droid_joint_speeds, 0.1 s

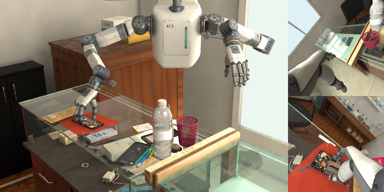R joints 28 71 -50 102 29 -64 83, 446 -396 20, 4 -1 -100, 76 -65 4, 52, tips 13 12 124, 24 77 125, 6 80 125, -10 43 56, -22 42 51. L joints 59 58 -43 122 51 -100 60, 450 233 214, 0 -1 -100, -97 -25 0, 96, tips 15 12 123, 21 -106 124, 4 -106 125, -13 -107 122, -28 -104 102. Torso joints 625. Camera 1953 12 738, -92 -9 -37, -9 100 -3

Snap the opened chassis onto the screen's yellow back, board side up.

[-0.03, 0.00, -0.01, 0.02, -0.04, 0.01, 0.05, 0.62, 0.000, 0.000, 0.000, 0.000, 0.000, 0.000, 0.000, 0.000, 0.000, 0.000, 0.000, 0.000, 0.000, 0.000, 0.000, 0.00, 0.00, 0.00, 0.00, 0.00, -0.01, 0.00, 0.00, 0.000, 0.000, 0.000, 0.000, 0.000, 0.000, 0.000, 0.000, 0.000, 0.000, 0.000, 0.000, 0.000, 0.000, 0.000, -0.001]
